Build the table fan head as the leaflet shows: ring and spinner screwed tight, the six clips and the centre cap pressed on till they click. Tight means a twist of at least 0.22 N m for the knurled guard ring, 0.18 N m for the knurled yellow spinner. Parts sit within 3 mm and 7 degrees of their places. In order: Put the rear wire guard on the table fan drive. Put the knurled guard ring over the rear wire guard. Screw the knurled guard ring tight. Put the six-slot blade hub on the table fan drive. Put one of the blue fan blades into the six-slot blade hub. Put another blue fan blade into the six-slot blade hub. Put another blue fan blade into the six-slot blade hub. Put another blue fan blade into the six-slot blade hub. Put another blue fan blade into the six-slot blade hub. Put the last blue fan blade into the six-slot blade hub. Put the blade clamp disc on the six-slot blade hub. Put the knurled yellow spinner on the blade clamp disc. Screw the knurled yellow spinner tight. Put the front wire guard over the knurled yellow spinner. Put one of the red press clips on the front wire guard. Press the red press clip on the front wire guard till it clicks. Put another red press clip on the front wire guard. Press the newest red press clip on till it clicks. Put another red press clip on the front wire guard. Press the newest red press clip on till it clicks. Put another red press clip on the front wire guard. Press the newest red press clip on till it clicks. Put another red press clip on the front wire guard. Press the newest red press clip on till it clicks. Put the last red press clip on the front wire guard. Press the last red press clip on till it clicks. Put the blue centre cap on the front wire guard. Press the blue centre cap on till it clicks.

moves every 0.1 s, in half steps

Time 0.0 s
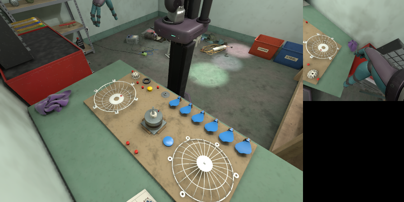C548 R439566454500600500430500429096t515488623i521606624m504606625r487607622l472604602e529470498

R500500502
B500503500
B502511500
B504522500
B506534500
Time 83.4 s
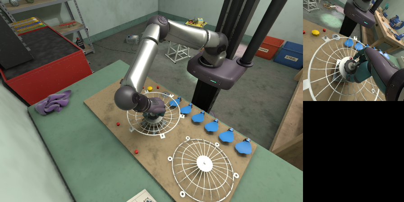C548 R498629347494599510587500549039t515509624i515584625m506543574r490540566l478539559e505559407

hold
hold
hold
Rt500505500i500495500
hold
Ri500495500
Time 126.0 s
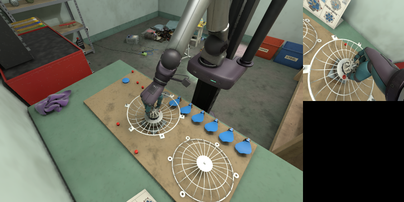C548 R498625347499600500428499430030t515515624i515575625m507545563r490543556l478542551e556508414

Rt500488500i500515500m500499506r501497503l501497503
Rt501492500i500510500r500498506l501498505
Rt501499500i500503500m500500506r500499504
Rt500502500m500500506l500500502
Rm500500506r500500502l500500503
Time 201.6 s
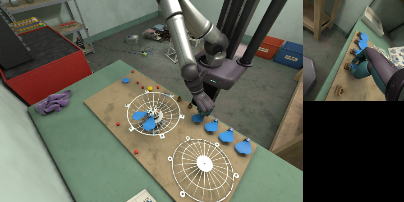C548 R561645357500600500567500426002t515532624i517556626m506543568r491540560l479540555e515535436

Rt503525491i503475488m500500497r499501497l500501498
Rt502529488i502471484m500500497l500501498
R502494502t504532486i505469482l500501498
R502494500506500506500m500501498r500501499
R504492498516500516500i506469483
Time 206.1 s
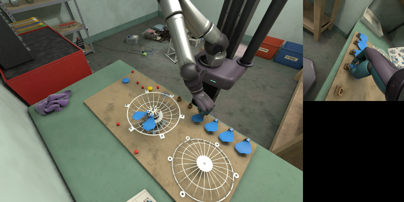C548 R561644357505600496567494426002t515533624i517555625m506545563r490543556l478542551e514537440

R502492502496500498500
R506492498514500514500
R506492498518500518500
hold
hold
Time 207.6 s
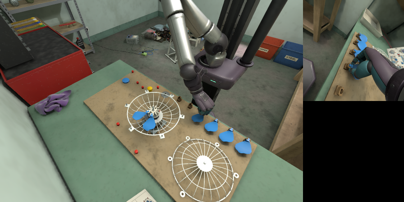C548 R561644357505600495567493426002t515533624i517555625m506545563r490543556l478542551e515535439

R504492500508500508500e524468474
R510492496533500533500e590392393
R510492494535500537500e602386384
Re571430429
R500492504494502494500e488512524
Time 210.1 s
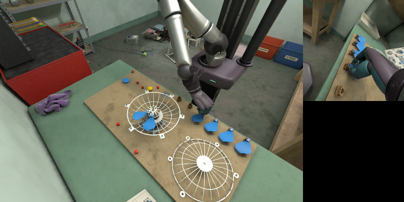C548 R561644357507600494567490426002t515533624i516555625m506545563r490543556l478542551e515536440

R508492496532500531500e590402401
R510492492537500539500e614386382
Re587422419
R502490502500502502500
R496492508474502474500e427568587
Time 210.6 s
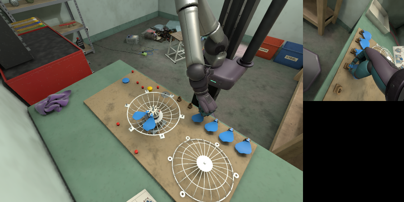C548 R562644357492599508567511427003t515532624i516555625m506545563r490543556l478542551e528522425

R494490510463502463500e400606624
R494490508468502471500e426588601
R500490504488500490500e479528538
R504492500510500510500
R506492496518500518500
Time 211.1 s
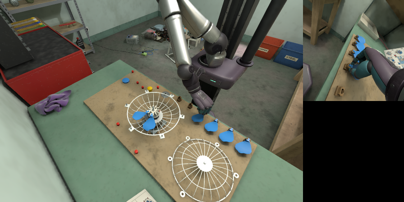C548 R561644357507600494567491426002t515533624i516555625m506545563r490543556l478542551e516534439

hold
R504490500508502508500
hold
hold
R500492502500500500500
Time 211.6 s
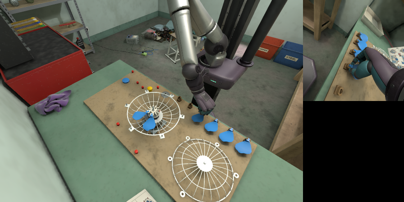C548 R562644357500600500567500426002t515532624i516555625m506545563r490543556l478542551e523527432

hold
hold
R504492500510500510500
R506492498520500518500
R506490496520500520500
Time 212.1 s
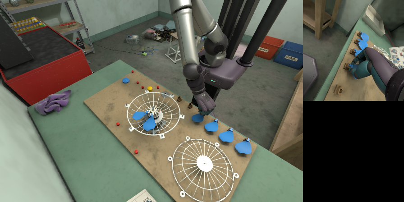C548 R562644357496600504567506426002t515533624i516555625m506545563r490543556l478542551e526523427

R504490500508502510500
R498492506486502488500e467526543
R494492510467500467500e404586608
R494490510465500463500e400598618
R496490506
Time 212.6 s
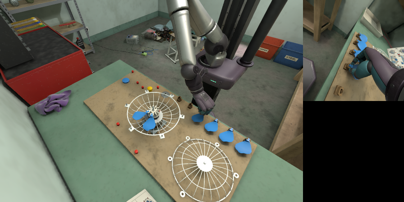C548 R561643357505600496567494426002t515533624i516555625m506545563r490543556l478542551e520530435

R502492500502500502500
R508498496526500526500e577422415
R510498492537500537500e614396384
R508496494528502530500
R504496500508502510500
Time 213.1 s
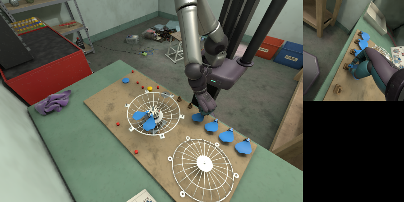C548 R562643357495600506567508426002t515533624i516555625m506545563r490543556l478542551e531520425

R498498506482500482500e443546557
R494498510465500463500e390600614
R492498508467500465500e402598608
R496496506480502482500e449556563
R504498500502500504500
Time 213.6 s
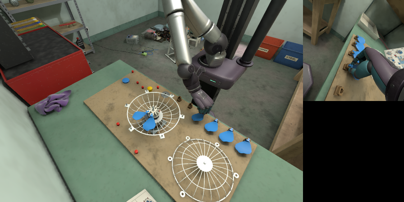C548 R561642357508599492567489427002t516533624i516555625m506545563r490543556l478542551e518532439

R506498498516500516500t506525490i504477489
R506498496516500518500t507526489i505476488
Rt506530487i505473486
Rt506533485i506470483
Ri506471484
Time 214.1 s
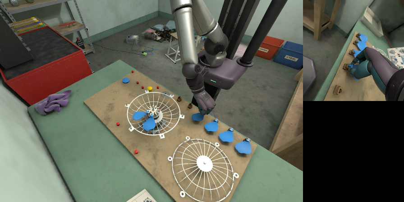C548 R561642357500600500567500426002t516532624i516555625m506545563r490543556l478542551e525524431

hold
hold
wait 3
R502490502t505527489i505476488
R502480502t505523492i504480491
R502472502t504520493i503483492
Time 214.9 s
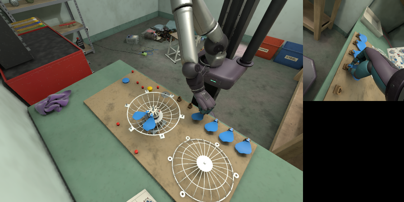C548 R561641357500600500567500426003t517532624i516555625m506545563r490543556l478542551e526523431

R502470502t502515495i502487495m500501499l500500499
R494466500500504500500t502510497i501492497
R484462500500508500500t500506498i501494498
R466444499500520500500t499504499i501495498m500499502r500499501l501499501
R450424499500532502500t498504499m500499503r500499502l501499502
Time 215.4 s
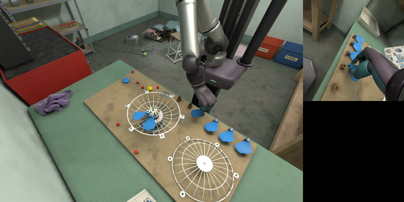C548 R559634357500600500564500423004t518532624i516556626m506545563r490543556l478542550e533519436

R434404497498546502500m500499503r500499503l501499503
R426396497498556504500t499507498i501494498e641440546
R422402497498564504500t500508498i501493498l500500501e648446528
R420416497498568504500t500509498i501492498m500500499r500500499l500501499e644454504
R416436495498568504500t501510498i502490497m500500498r500501498e620466484
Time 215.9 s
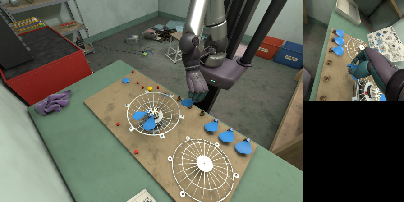C548 R544614356497600499530500405004t516532624i516557626m506544565r490542559l478541553e559507445

R412452495498568504500t501510497i502489496l500501498e601474466
R406468494500568504500t501511497i502488496r500501498
R400480494500568504500t501509497i501490496
R394490494500568506500t500506498i500494498e515494454
R392494492500566506500m500500501r500499501l501499501e483500468
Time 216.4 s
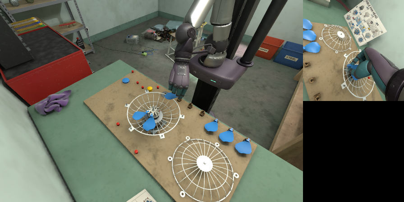C548 R525608354494600501481500402004t516531624i516556625m506544564r490543556l478542551e574503436

R390496492500564506500t500508498i501493498e462502473
R390498492500562506500t500509498i501492497e457504467
R394500492500558506500t501510498i502490497m500500499r499501499
R400502492502556506500t501511497i502489496l500501499
R412504495502546504500
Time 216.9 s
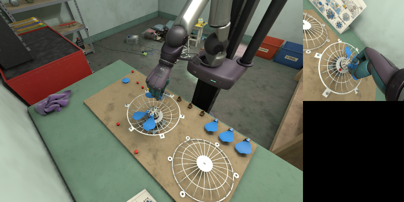C548 R504607353493600504445500417003t515532624i516556626m506544564r490543557l479541552e566504429

R428510497502534504500i502488496m500501499r500500499
R448520499502524504500
R470532502502518504500
R486536502502512502500
R496536502
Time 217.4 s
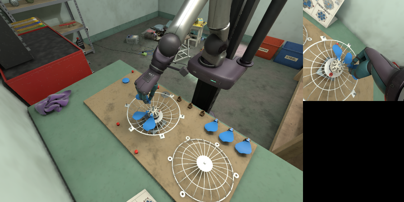C548 R492612352492599507427499432004t515532624i517556626m506545563r490543556l478542551e561506420

R500526502500504500500t501508498i501492497
R502514502t500505499i500495498m500499501r500500501l500499501
Rm500499502r500499502l501499502
Rm500499503r500499502
Rr500499502
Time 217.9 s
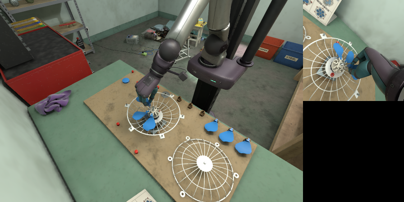C548 R492616352492599507426499433004t515531624i516556626m507544565r490542558l479541553e560506418

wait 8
R500498504
hold
hold
R500500502
hold
hold
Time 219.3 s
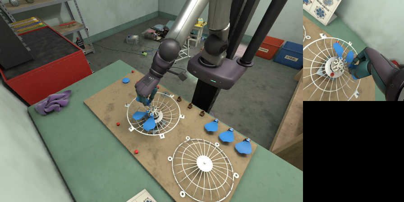C548 R492616352492599507426499433004t515531624i516556626m507544566r490542559l479541553e560506418

hold
R502502502504496504500
R502506502510494508500
R504508502512492508500
R502508502510494508500
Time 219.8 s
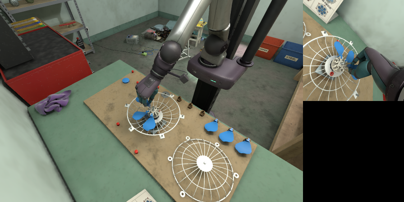C548 R492617352489599511428500431004t515531624i516556626m507544566r490542559l479541553e561507416

R502504504506496504500
R500502504
R502504502
R500510502
R502514502
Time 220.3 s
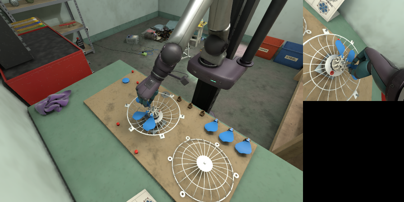C548 R492618352487598514429501430004t515531624i516556626m507544566r490542559l479541553e561507414

R502514502
R502510502
hold
hold
hold
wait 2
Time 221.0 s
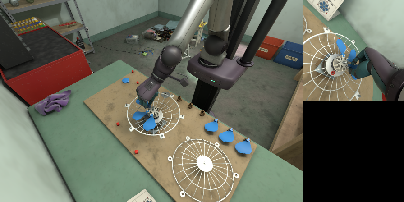C548 R492620352487598514429500430004t515531624i516556626m507544566r490542559l479541553e560507412

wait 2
R502506502
R502514502
R504520504
R502518502
R502512504
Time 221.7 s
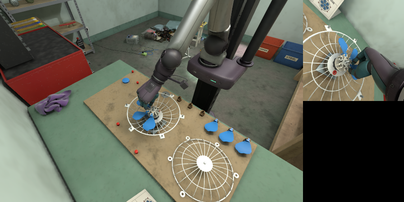C548 R492623352487598514429501430004t515531624i516556626m507544566r490542559l479541553e560508410

hold
hold
R500500502
hold
hold
hold
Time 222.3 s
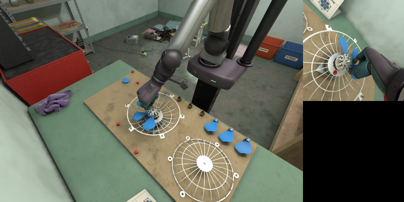C548 R492624352487598514429500430004t515531624i516556626m507544566r490542559l479541553e560508409

Rt500504499i500496499m500500501l500500501
Rt500501500i500499500l500500501
Rt500499500i500501500m500500499l500500499
Rt500497500i500503500m500500499l500500499
Rt500495500i499505500
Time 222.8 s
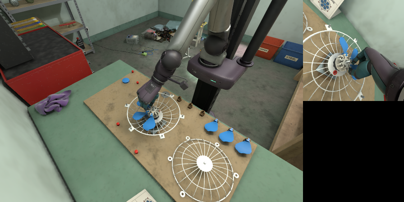C548 R492624352487598514429500430006t515530625i516558626m507544566r490542559l478541553e560508409

Rt500495500i499508500m500500502r500500502l501499502
Rt501500500i499506500l501499504
Rm500498505
Rt500503500r500500502l500500503
Rm500499504r500500502
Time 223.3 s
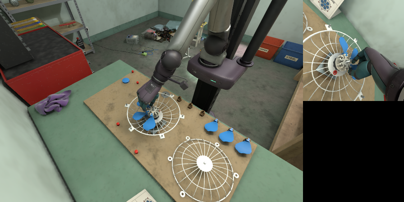C548 R492624352487598514429500430010t515528625i515565626m507542571r490542562l479540557e560508409

R500496502r500500502l500500502
R500482502i500499500m500500502r500500502
R500468502m500501502r500500502
R502458502l500500501
R502458502r500499501
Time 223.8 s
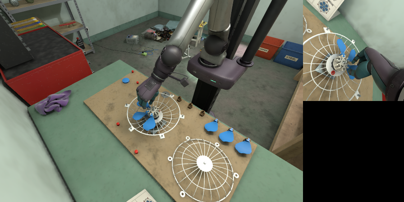C548 R492620352487598514429500430010t515529625i515565626m507543573r490542565l478540559e561507412

R502470502r500499501
R500482502
Rl501499500
hold
hold
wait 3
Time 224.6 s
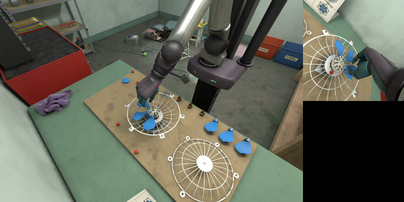C548 R492616352487598514429500430010t515529625i515565626m507543574r490541566l479539559e562506415

R508482502500494500500t500496500i500504500
R518468500500488500500
R546458499498476498500t500497500
R576460497496464498500
R602474496496452496500
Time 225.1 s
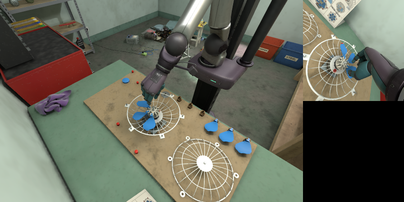C548 R500610351486598511440500420016t515525625i515568626m507543574r490541566l479539559e565505422

R618484494496446494500
R622494492496442494500
R620498490498442492500e533496537
R616500490498442492500
R618500490498438490500
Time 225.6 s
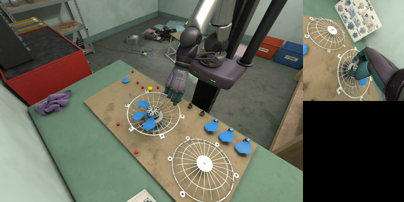C548 R525609349487599504476501403016t515525625i515568626m507543574r490541566l479539559e574503432

R622504490498434490500e504500528
R622510490498432490500
R620518490498432490500
R614534492500430490500
R608552492500430490500
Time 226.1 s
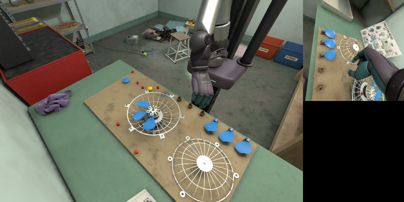C548 R549613347493600499524501403016t515525625i515568626m507543574r490541566l479539559e568504437

R602576492502432490500
R598594494504436490500
R590600493504444492500
R580594495504454494500
R568580495502466496500
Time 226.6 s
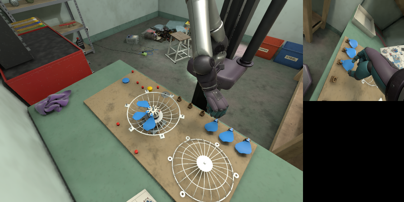C548 R567630345499600500559500420016t515525625i515568626m507543574r490541566l479539559e538515427

R554564497500476498500
R540544499
R526528500500494500500
R514514502
hold
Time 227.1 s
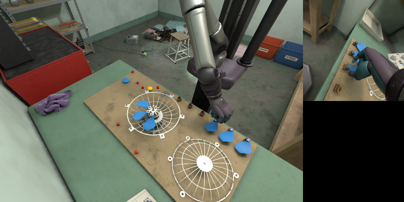C548 R575640345500600500568501427016t515525625i515568626m507543574r490541566l479539559e531521416

hold
hold
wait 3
R500510498
R500522496498502498500
R500530496
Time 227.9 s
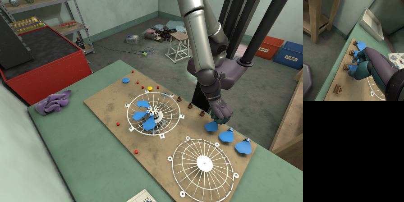C548 R575641344500600500568500426016t515525625i515568626m507543574r490541566l479539559e530522414

R500528498
R500518502
hold
hold
R502500502
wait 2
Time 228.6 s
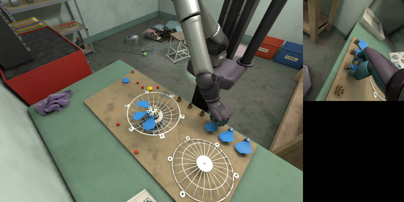C548 R575645344500600499567499426016t515525625i515568626m507543574r490541566l479539559e526526412

Rt500507500i500493500
hold
Rt500506500i500493500
Rt500500499i501493499
Ri501493499
